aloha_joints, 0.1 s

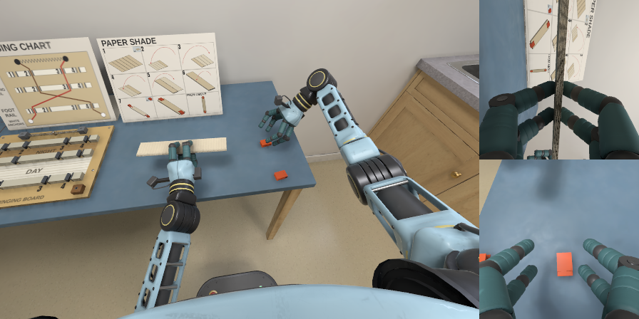R joints 49 22 -21 59 71 -101 7, 570 -175 927, -7 64 -77, 99 12 0, 57, tips 19 -37 131, 19 36 131, -19 33 131, -19 -36 131. L joints -21 -5 -23 121 113 22 56, 505 104 983, 100 0 0, 0 7 100, 0, tips 19 6 126, 19 -10 126, -19 -11 126, -19 4 127. Torso joints 715. Base. Camera 125 -11 1406, 58 -8 -81, -13 -99 0
[-0.367, -0.083, -0.407, 2.119, 1.974, 0.381, 0.978, 0.00, 0.019, 0.006, 0.126, 0.019, -0.010, 0.126, -0.019, -0.011, 0.126, -0.019, 0.004, 0.127, 0.859, 0.377, -0.358, 1.023, 1.235, -1.755, 0.119, 0.51, 0.019, -0.037, 0.131, 0.019, 0.036, 0.131, -0.019, 0.033, 0.131, -0.019, -0.036, 0.131, 0.715, 0.000, 0.000, 0.000]

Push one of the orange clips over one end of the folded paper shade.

[-0.368, -0.085, -0.406, 2.117, 1.971, 0.378, 0.980, 0.00, 0.019, -0.010, 0.117, 0.019, 0.018, 0.108, -0.019, 0.020, 0.101, -0.019, -0.019, 0.113, 0.934, 0.349, -0.377, 0.903, 1.225, -1.761, 0.060, 0.52, 0.019, -0.037, 0.131, 0.019, 0.037, 0.131, -0.019, 0.037, 0.131, -0.019, -0.037, 0.131, 0.715, 0.000, 0.000, 0.000]
